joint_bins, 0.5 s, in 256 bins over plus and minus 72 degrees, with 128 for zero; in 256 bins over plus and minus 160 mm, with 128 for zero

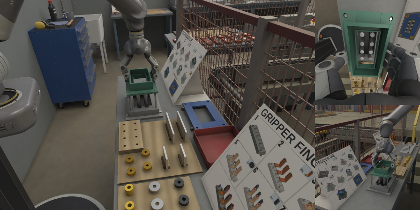R joints 7 30 28 104 -34 59 26, 580 141 1021, 1 0 -100, 98 -21 1, 92, tips 0 -61 176, 30 54 178, 0 54 178, -30 54 178. Torso joints 816. Base. Camera 340 -745 1427, 29 80 -53, 93 -36 -4

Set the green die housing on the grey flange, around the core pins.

127 130 127 130 128 123 131 130 128 128 128 128 128 128 128 128 128 128 128 128 128 128 128 128
